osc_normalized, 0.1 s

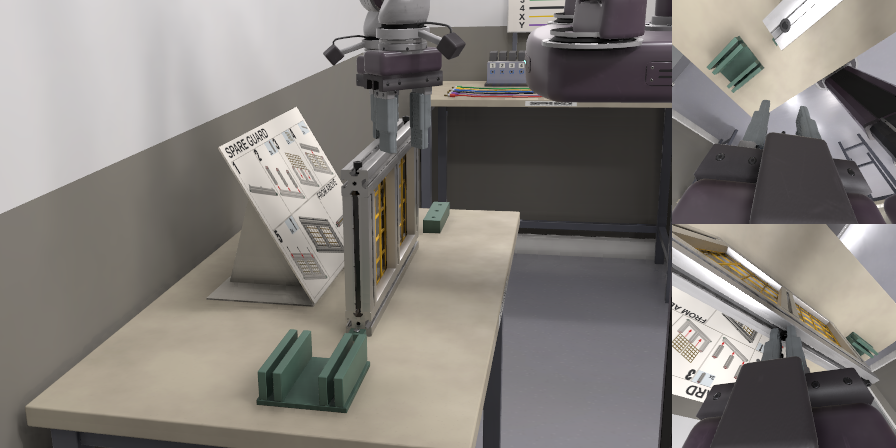R 380 4 273, 0 0 -100, -71 71 0, 11. L 303 264 308, 0 0 -100, -73 -68 0, 40. Base. Camera 99 1432 537, 24 -93 -28, -97 -24 -3

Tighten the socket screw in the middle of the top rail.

[0.002, -0.001, 0.000, -0.001, 0.001, 0.308, 0.56, 0.000, 0.000, 0.000, 0.000, 0.000, 0.000, 0.15, 0.000, 0.000, 0.000]
